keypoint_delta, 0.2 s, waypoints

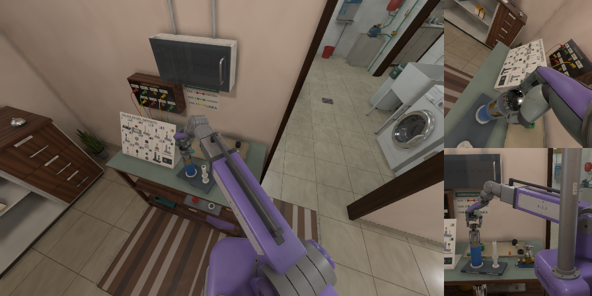R -200 597 521, 0 100 0, -86 0 51, 32, tips 15 12 123, 15 79 123, 6 38 90, -9 33 82, -18 33 73. Base. Head 4 49. Camera 863, 0 76 66, 100 0 0

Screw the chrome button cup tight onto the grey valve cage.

R500499499505501498498501503t489500500i511500500m500500499r500500500l500500500 B500501500
